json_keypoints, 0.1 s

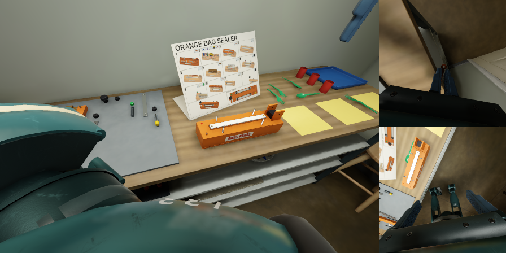R 411 -66 384, 0 0 -100, 0 -100 0, 110. L -139 779 12, 0 -1 -100, -27 96 -1, 8. Base. Head 34 46. Camera 96 45 434, 57 39 -72, 57 -82 0
{"right": {"points": [411.4, -65.9, 504.2, 411.4, -0.8, 384.3, 411.4, -130.8, 384.2]}, "left": {"points": [-139.1, 780.1, 131.9, -143.2, 792.8, 11.8, -135.6, 765.8, 12.0]}, "base": [0.0, 0.0, 0.000], "head": [0.601, 0.800]}

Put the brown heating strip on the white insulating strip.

{"right": {"points": [411.5, -65.3, 504.3, 411.5, -0.3, 384.3, 411.5, -130.3, 384.3]}, "left": {"points": [-143.7, 783.7, 130.3, -148.3, 798.0, 10.4, -141.2, 769.9, 10.3]}, "base": [0.1, -0.1, 0.000]}
